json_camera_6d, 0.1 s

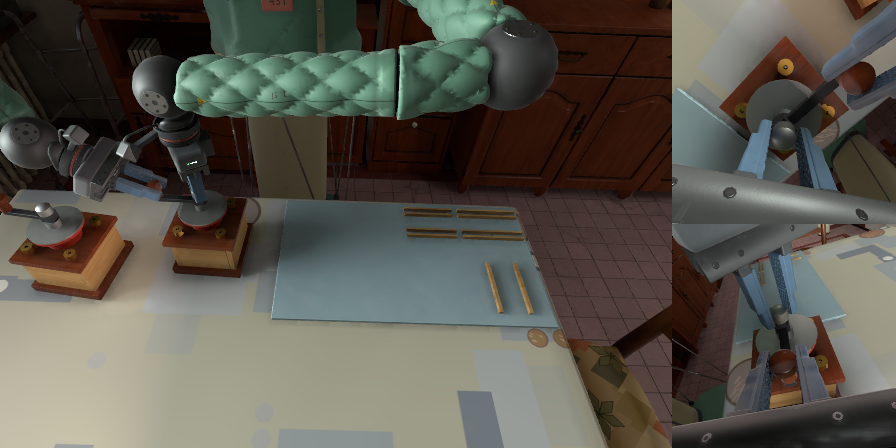R -336 -67 756, 89 34 31, -6 76 -65, 24. L -259 -64 753, -3 66 75, -49 -66 57, 27. Base. Camera 716, 3 -66 -75
{"right": {"position": [-0.336, -0.067, 0.756], "rotation": [0.459, -0.558, -0.691, -0.062, 0.756, -0.652], "gripper": 0.024}, "left": {"position": [-0.259, -0.064, 0.753], "rotation": [-0.873, 0.347, -0.344, -0.487, -0.664, 0.567], "gripper": 0.027}, "base": [0.000, 0.000, 0.000]}

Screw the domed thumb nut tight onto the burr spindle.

{"right": {"position": [-0.336, -0.067, 0.756], "rotation": [0.460, -0.558, -0.691, -0.063, 0.756, -0.652], "gripper": 0.019}, "left": {"position": [-0.260, -0.063, 0.753], "rotation": [-0.556, 0.612, -0.562, -0.830, -0.433, 0.350], "gripper": 0.038}, "base": [0.000, 0.000, 0.000]}
